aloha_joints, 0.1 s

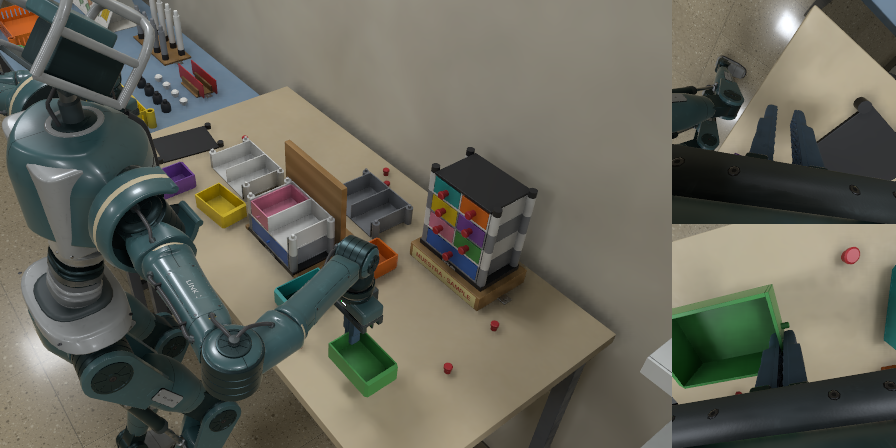R joints 110 99 -116 118 -95 86 20, 312 -455 87, 0 0 -100, 1 100 0, 2. L joints 116 116 -124 133 -104 90 -48, 233 428 61, -1 0 -100, 93 37 -1, 16. Torso joints 402. Base. Camera -220 -1079 1088, 46 59 -66, 80 -60 2
[2.022, 2.017, -2.165, 2.317, -1.824, 1.578, -0.834, 0.15, 1.924, 1.727, -2.028, 2.055, -1.664, 1.502, 0.348, 0.02, 0.402, 0.000, 0.000, 0.000]

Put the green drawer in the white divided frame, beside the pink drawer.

[2.022, 2.017, -2.165, 2.316, -1.824, 1.578, -0.835, 0.15, 1.928, 1.719, -2.017, 2.063, -1.655, 1.515, 0.363, 0.00, 0.402, 0.000, 0.000, 0.000]
